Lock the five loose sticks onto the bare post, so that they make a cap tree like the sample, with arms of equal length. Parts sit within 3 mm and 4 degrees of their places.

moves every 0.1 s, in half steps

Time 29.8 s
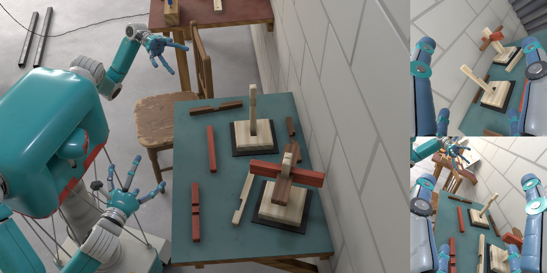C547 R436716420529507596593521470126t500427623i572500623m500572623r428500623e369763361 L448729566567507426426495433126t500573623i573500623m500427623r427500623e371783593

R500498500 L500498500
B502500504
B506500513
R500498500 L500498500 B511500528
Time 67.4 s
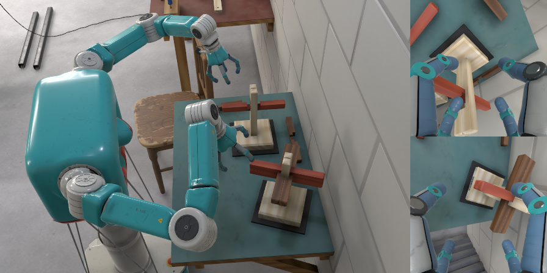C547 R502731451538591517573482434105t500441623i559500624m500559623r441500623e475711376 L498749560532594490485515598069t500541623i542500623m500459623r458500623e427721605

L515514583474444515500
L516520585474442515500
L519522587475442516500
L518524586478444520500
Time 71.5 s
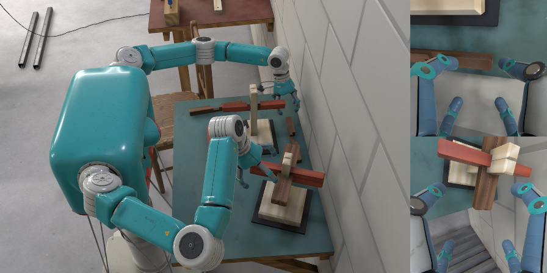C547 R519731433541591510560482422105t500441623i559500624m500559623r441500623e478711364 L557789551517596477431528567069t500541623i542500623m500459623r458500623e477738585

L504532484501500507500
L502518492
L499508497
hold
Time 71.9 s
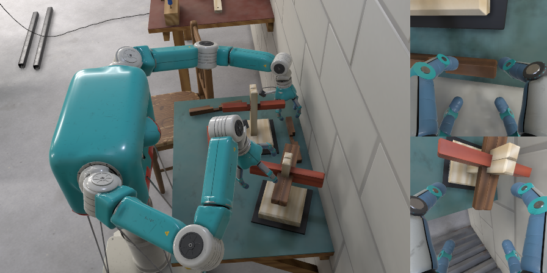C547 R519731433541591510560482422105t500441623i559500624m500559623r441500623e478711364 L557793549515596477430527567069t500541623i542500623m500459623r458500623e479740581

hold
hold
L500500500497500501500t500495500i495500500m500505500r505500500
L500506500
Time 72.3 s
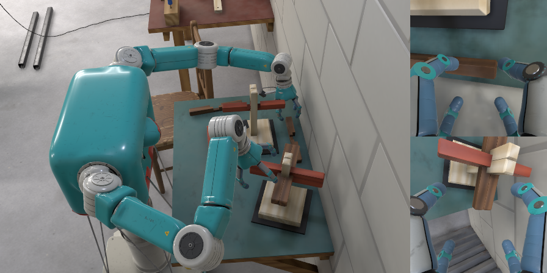C547 R519731433541591510560482422105t500441623i559500624m500559623r441500623e478711364 L557794549515596476430527566065t500539623i540500623m500461624r460500623e479740581

L502514496t500495500m500505500r505500500
L503520495t500495500i495500500m500506500r505500500
L503526495t500495500i495500500m500506500r505500500
L503528495t500495500i495500500m500506500r505500500
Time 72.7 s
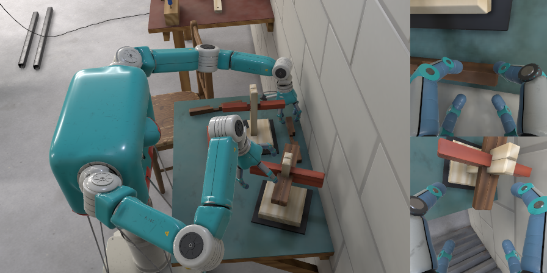C547 R519731433541591510560482422105t500441623i559500624m500559623r441500623e478711364 L558799548515596476430527566053t500533623i535500623m500467624r465500623e480742578

L502524492t500495500i495500500m500506500r505500500
L501518494t500495500i495500500m500506500r505500500
L500514496t500495500i495500500m500506500r505500500
L499508497t500495500i495500500m500506500r505500500
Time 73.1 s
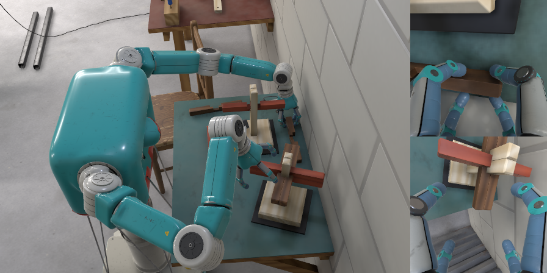C547 R519731433541591510560482422105t500441623i559500624m500559623r441500623e478711364 L559804547515596476430527566040t500527623i529500623m500473624r471500623e481744575

L500502500t500495500i495500500m500506500r505500500
L500500500t500499500i495500500m500501500r505500500
Lt500501500i495500500r505500500
Li495500500m500500499r505500500
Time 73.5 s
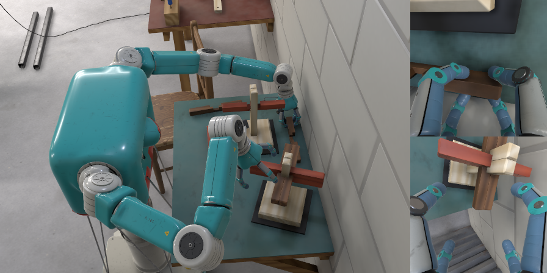C547 R519731433541591510560482422105t500441623i559500624m500559623r441500623e478711364 L559804547515596476430527566038t500526623i525500623m500474624r475500623e481744574

Lt500499500i499500500m500503499r501500500
Lt500486495i483500493m500521491r517500492
Lt500475487i468500480m500535479r532500480
Lt500469480i460500469m500542468r540500469
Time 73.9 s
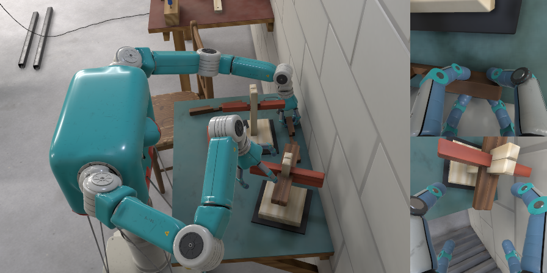C547 R519731433541591510560482422105t500441623i559500624m500559623r441500623e478711364 L559804547515596476430527566030t500522622i523500623m500479622r479500622e481744574

L498496499t500471481i460500469m500539470r538500471
hold
hold
L498490499
L499480502
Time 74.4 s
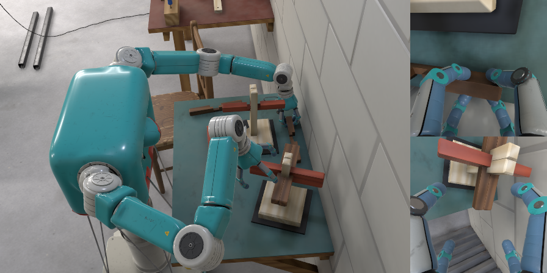C547 R519731433541591510560482422105t500441623i559500624m500559623r441500623e478711364 L559803547515596476430527566029t500522622i523500623m500479622r479500622e481744575

L497464510501502498500
L495452522502506496500
L495440540501512494500
L492432557503518490500
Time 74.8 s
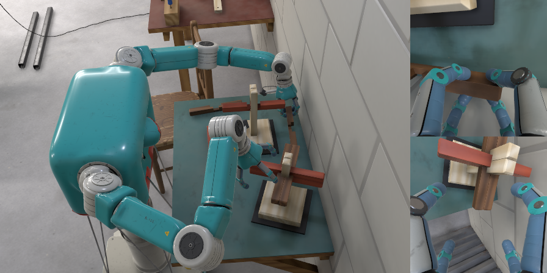C547 R519731433541591510560482422105t500441623i559500624m500559623r441500623e478711364 L559793553517596477436529571029t500522622i523500623m500479622r479500622e479740581

L488426573507522488500
L485426583508526486500
L484424586508530484500
L480422584511534483500i460500468m501538471r537500472
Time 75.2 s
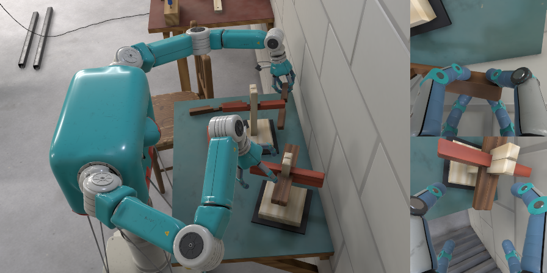C547 R519731433541591510560482422105t500441623i559500624m500559623r441500623e478711364 L556777572523595479456529585029t500522622i523500623m500479622r479500622e473733594

L477422581513536484500
L475418577516538483500
L470412570518542483500
L467408562520546484500
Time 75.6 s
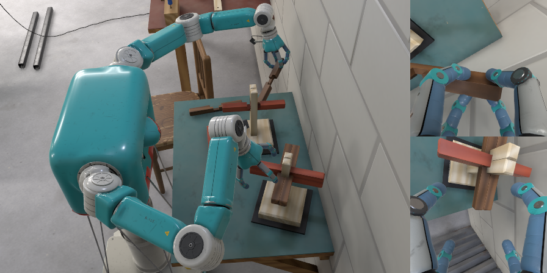C547 R519731433541591510560482422105t500441623i559500624m500559623r441500623e478711364 L550759588530594483488521597029t500522622i523500623m500479622r479500622e465724605

L463410548524552485500
L457412534526556485500m501538472r537500473
L454414514528558485500
L454422493531560489500
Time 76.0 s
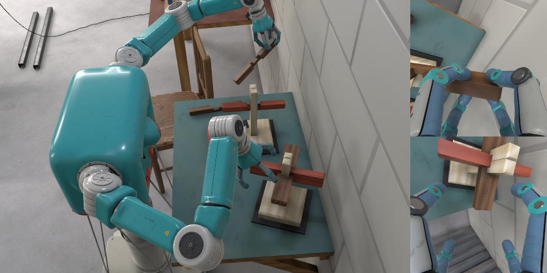C547 R518731433541591510560482422105t500441623i559500624m500559623r441500623e478711364 L541740594535593489532499595029t500522622i523500623m500479622r479500622e456715612

L453430473533562493500
L455438453531562496500
L457446436531562501500i460501467m501538472
L459456419532562503500m501538472
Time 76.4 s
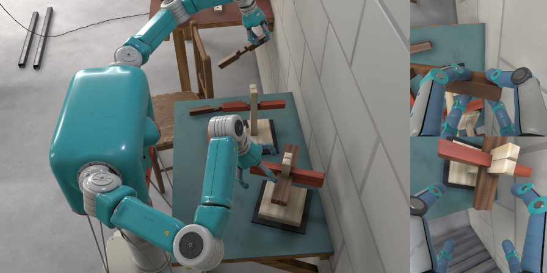C547 R518731433541591510560482422105t500441623i559500624m500559623r441500623e478711364 L531728583533594497572477566029t500522622i523500623m500479622r479500622e453708613

L464466406532560508500m501538472
L469472400531560510500m502538472r537501473e542468463
L474480391527560512500m502538472r537501473e541452456
L476486388526558516500m502538472r537501473e543438446
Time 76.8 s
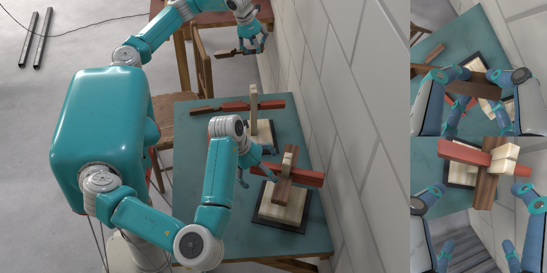C547 R519731433541591510560482422105t500441623i559500624m500559623r441500623e478711364 L525723560526596505594474521029t500522622i523500623m500479622r479500622e461701605

L483492387524558519500m502538472r537501473e547440432
L490496386523558521500i460501467m502538472r537501473e550442418
L496502384521556525500m502538472r537501473e548442405
L500504385520556526500m502538472r537501473e548448392
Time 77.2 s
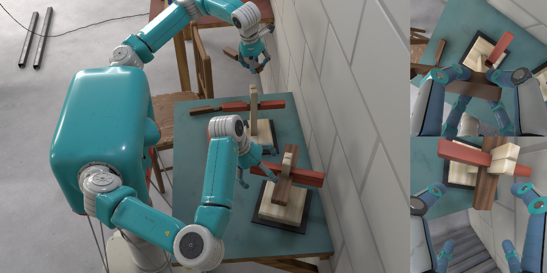C547 R519731433541591510560482422105t500441623i559500624m500559623r441500623e478711364 L523724535513598514596491474029t500522622i523500623m500479622r479500622e472688588

L507510388516556529500m502538472r537501473e546464384
L512514396514554530500i460501466m502538472r537501473e540478378
L512520414511546526500i460501466m502538472r537501473e527484390
L511522433508536523500i460501466m502538472r537501473e521500409
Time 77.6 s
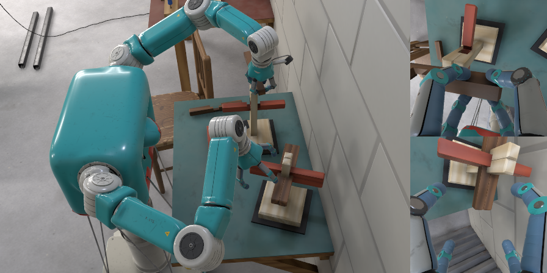C547 R519731433541591510560482422105t500441623i559500624m500559623r441500623e478711364 L525728514498598522579515441029t500522622i523500623m500479622r479500622e481681562

L505524460504524514500i460501466m502538472r537501473e518514444
L501526480502514508500i460501466m502538472r537501473
L498518495i460501466m502538473r537501473
L496510498i460501466m502538473r537501473
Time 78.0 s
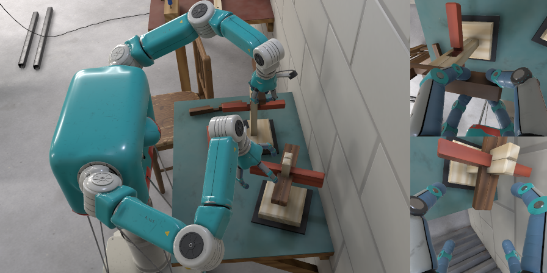C547 R519731433541591510560482422105t500441623i559500624m500559623r441500623e478711364 L526733510494597524572520434029t500522622i523500623m500479622r479500622e483684554

Li460501466m502538473r537501473
Li460501466m502538473r537501474
Li460501466m502538473r537501474
Li460501466m503538473r537501474
Li460501466m503538473r537501474
L496498500i460501465m503538473r537501473
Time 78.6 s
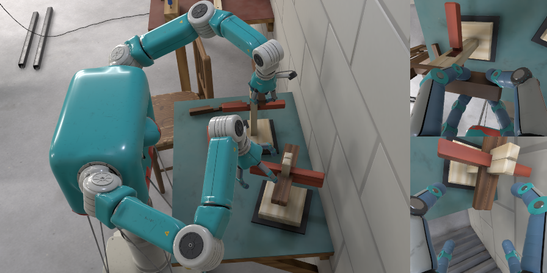C547 R519731433541591510560482422105t500441623i559500624m500559623r441500623e478711364 L526734510494597523573520434029t500522622i523500623m500479622r479500622e483685554

L496502500502500501500i459501465m503538473r537501473
L495506502501500503500i459501465m503538473r537501473
L495508502501500503500i459501465m503538473r537501474
L495510502501500503500i459501465m503538473r537501474
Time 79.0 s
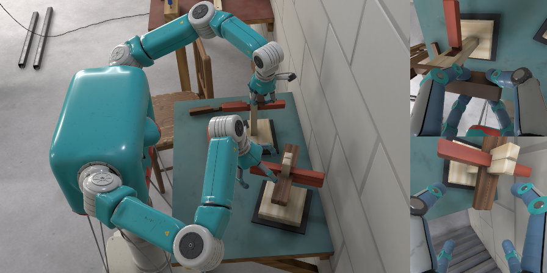C547 R519731433541591510560482422105t500441623i559500624m500559623r441500623e478711364 L525736510493597524572522434029t500522622i523500623m500479622r479500622e484685554

L496514500i459501465m503538474r537501474
L498516499i459501465m503538474r537501474
L498516499i459501464m503538473r537501474
L497520501i459501464m503538473r537501474
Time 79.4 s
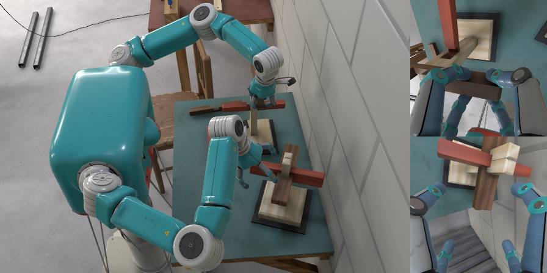C547 R519731433541591510560482422105t500441623i559500624m500559623r441500623e478711364 L525740510492597524572522434029t500522622i523500623m500479622r479500622e484687555

L497526501i459501464m503538473r537501474
L497534501i459501464m503538473r537501474
L498540499i459501464m503538473r537501474
L500540500i460501465m503538473r537501474
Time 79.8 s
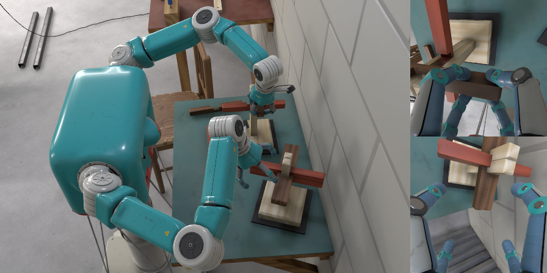C547 R519731433541591510560482422105t500441623i559500624m500559623r441500623e478711364 L525749510492597524572522434029t500522622i523500623m500479622r479500622e486691555

L497540501i459501464m503538473r537501474
L498534499m503538473r537501474
L498528499i459501463m503538473r536501474
L497520501t501473483i459501464m503538474r536501475
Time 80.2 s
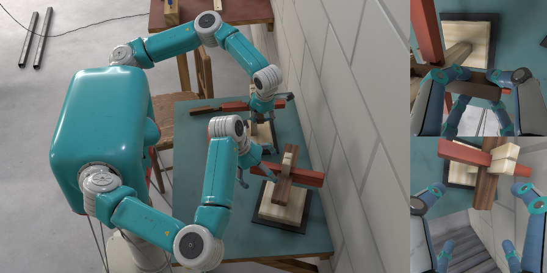C547 R519731433541591510560482422105t500441623i559500624m500559623r441500623e478711364 L525756510492597524572522434029t500522622i523500623m500479622r479500622e487695556

L497516501i459501464m503538474r536501475
L499512502i459501464m503538474r536501475
L497510501i459501464m503537474r536501475
L496506500i459501464m503537474r536501475
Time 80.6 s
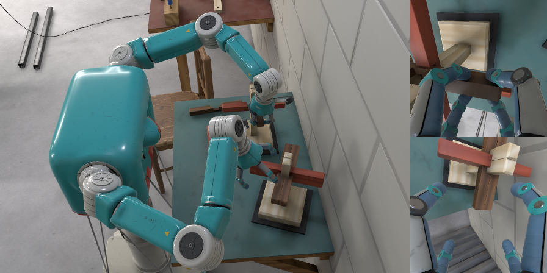C547 R519731433541591510560482422105t500441623i559500624m500559623r441500623e478711364 L525760510492597524572522434029t500522622i523500623m500479622r479500622e487697556

L496504500i459501464m503537473r536501474
L498502499i460501465m503537474r536501475
L498500499i460501465m503537474r536501475
L497498501t501473483i459501463m503537474r536501475
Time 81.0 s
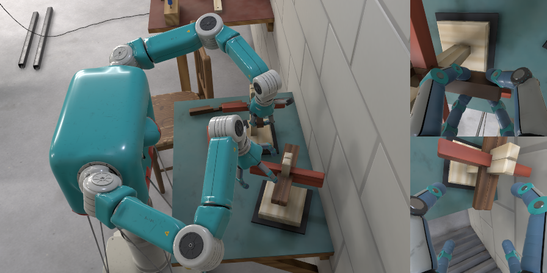C547 R519731433541591510560482422105t500441623i559500624m500559623r441500623e478711364 L525761510492597524572522434029t500522622i523500622m500479622r479500622e488698556

L497498501i459501463m503537474r536501475
Li460501464m503537474r536501475
Li460501464m503537474r536501475
Lt500478488i466501475m502530482r529501483
Lt500492497i486500494m501511496r511500496
Lt500501500i501500500m500499500r499500500
Lt500502500i502500500m500498500r498500500
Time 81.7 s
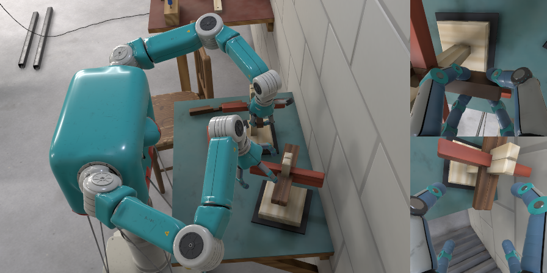C547 R519731433541591510560482422105t500441623i559500624m500559623r441500623e478711364 L525761510492597524572522434032t500523622i523500623m500478623r477500622e488698556

Lt500503500i504500500m500497500r497500500
Lt500503500i504500500m500497500r497500500
Lt500509500i509500500m500490500r491500500
Lt500510500i508500500m500489500r490500500
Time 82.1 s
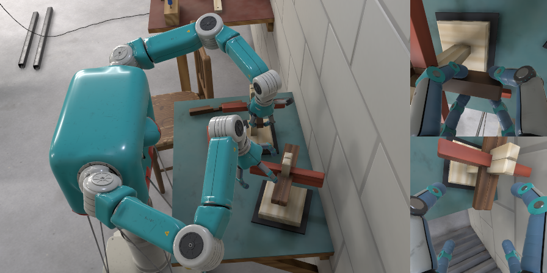C547 R519731433541591510560482422105t500441623i559500624m500559623r441500623e478711364 L525761510492597524572522434041t500528623i528500623m500473623r473500622e488698556

Lt500506500i506500500m500492500r493500500
Li502500500m500497500
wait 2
Lt500502501i503500501m500498501r497500502
Lt500511504i516500503m500489503r482500503
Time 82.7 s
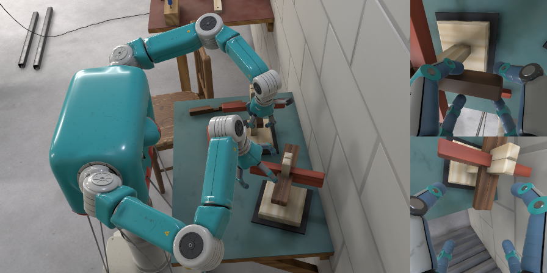C547 R519731433541591510560482422105t500441623i559500624m500559623r441500623e478711364 L525761510492597524572522434055t500534623i534500623m500466623r466500623e488698556

Lt500523504i539500499m500475503r462500500
Lt500533500i549500492m500467500r451500491
Li543500487m500471497r459500488
Lt500518496r474500488
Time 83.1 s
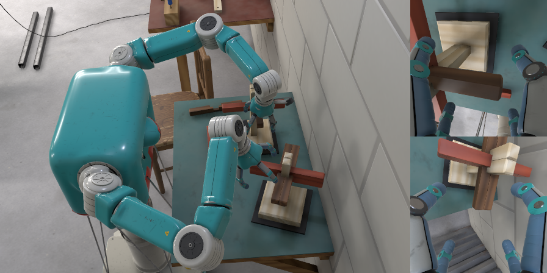C547 R519731433541591510560482422105t500441623i559500624m500559623r441500623e478711364 L525761510492597524572522434115t500565625i579500620m500436626r421500620e488698556

Lr487500492
Li509500493r491500493
Li507500494r493500494
L498496499t500493500m500505500r495500496
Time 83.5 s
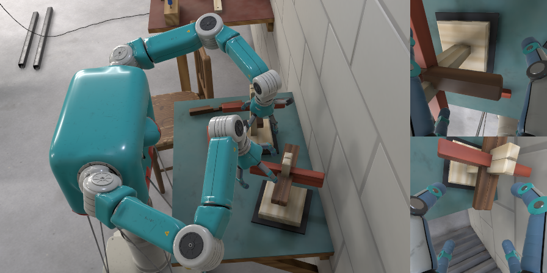C547 R519731433541591510560482422105t500441623i559500624m500559623r441500623e478711364 L525761510492597524572522434126t500573623i593500611m500428623r407500611e488698556

L499488497t500494500
L497478496t500495500m500505500
L498466495501500498500t500496500m500504500
L496454498499498493500m500504500
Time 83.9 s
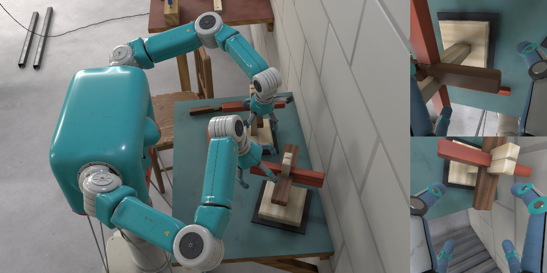C547 R519731433541591510560482422105t500441623i559500624m500559623r441500623e478711364 L525757510493597524572522435118t500566623i596500608m500434623r404500608e487696555

L484444512499494486500t500497500
L471438530497488476500t500497501m500508501
L458438550495480466500t500502500m500500499
L446444567494474460500t500495501m500510501r501500501e441440598
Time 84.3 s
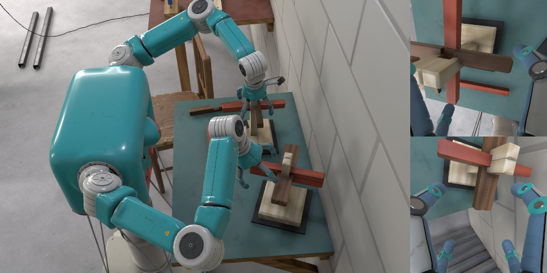C547 R519731433541591510560482422105t500441623i559500624m500559623r441500623e478711364 L520744516508597522581507441109t500563624i596500608m500440624r404500608e481686567

L438452578493472462500t500500499m500497499r499500500
L434464585491470470500
L434478590490470481500t500502499
L436494591492470489500
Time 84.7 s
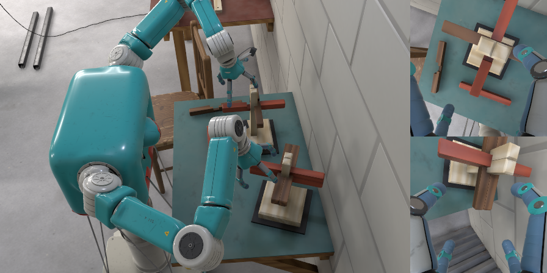C547 R519731433541591510560482422105t500441623i559500624m500559623r441500623e478711364 L506737534526595520591483461110t500562623i596500608m500438623r404500609e465678590

L440514588494472499500m500499500
L445532586494476506500
L451550583496478512500
L457566577498480512500
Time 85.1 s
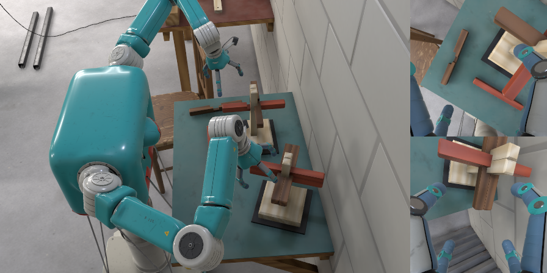C547 R518731433541591510560482422105t500441623i559500624m500559623r441500623e478711364 L494744553520596520597484480112t500563623i596500608m500437623r405500609e450683606

L464578567498486512500e459532539
L470586561498490512500e470532527
L475592555500492509500
L481594549501494507500
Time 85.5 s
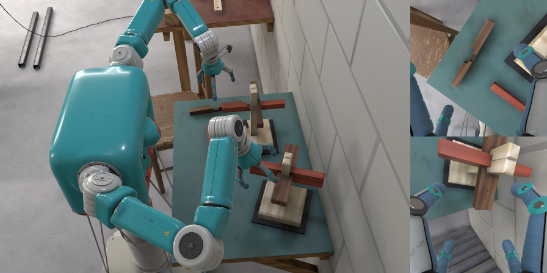C547 R518731433541591510560482422105t500441623i559500624m500559623r441500623e478711364 L487763567510597520599492490112t500563623i596500608m500437623r405500609e443691614

L486584540502496505500
L490568531501498503500
L493548521
L495528513
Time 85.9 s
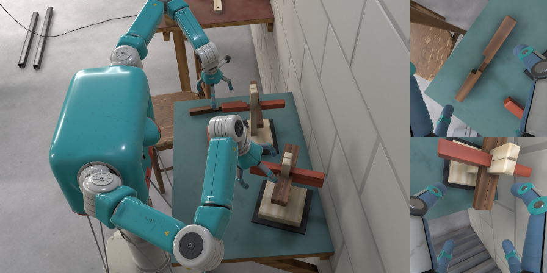C547 R519731433541591510560482422105t500441623i559500624m500559623r441500623e478711364 L485779574506598521600495492112t500563623i596500608m500437623r405500609e442697616

L497510505
hold
hold
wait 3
L501496498
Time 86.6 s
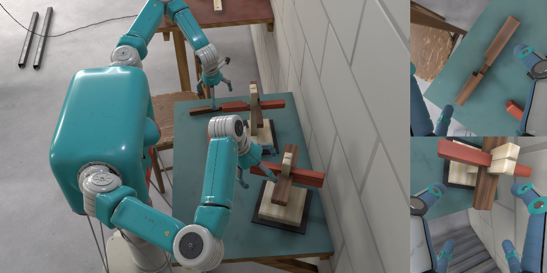C547 R519731433541591510560482422105t500441623i559500624m500559623r441500623e478711364 L485781575507598521600495492112t500563623i596500608m500437623r405500609e442698616

hold
hold
hold
L497498501 B494500507
B481500522
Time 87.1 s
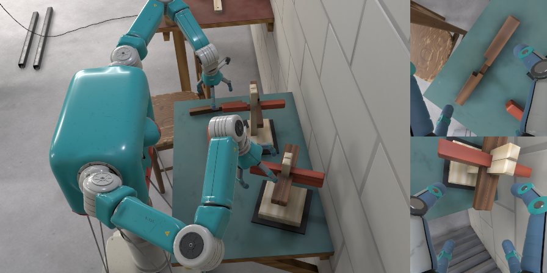C547 R519732434540591511561482423105t500441623i559500624m500559623r441500623e478711364 L484781575506598521600495492112t500563623i596500608m500437623r405500609e440698616

B467499539
R487492502 L488494501 B459500550
L493496501 B459501551
B466502550
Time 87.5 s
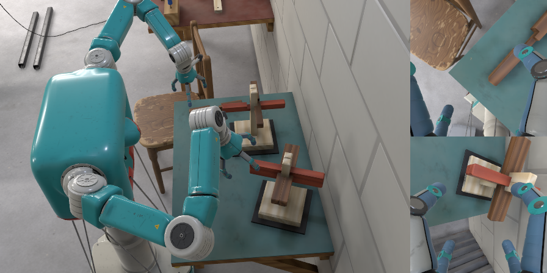C547 R505731445540591515569482430105t500441623i559500624m500559623r441500623e473711371 L456780581505598521600495503112t500563623i596500608m500437623r405500609e409698618

L504500502 B479503538
hold
R505500498 L505498498
hold
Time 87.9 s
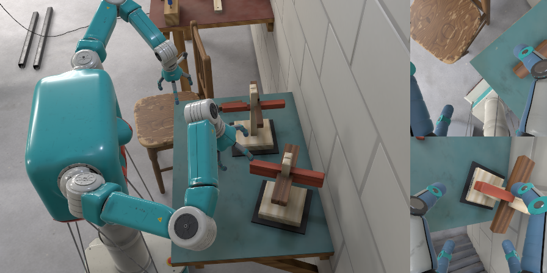C547 R503731452538591517573482434105t500441623i559500624m500559623r441500623e475711376 L445781585503598521599495509112t500563623i596500608m500437623r405500609e395698618

hold
R493494496
L500498500
hold
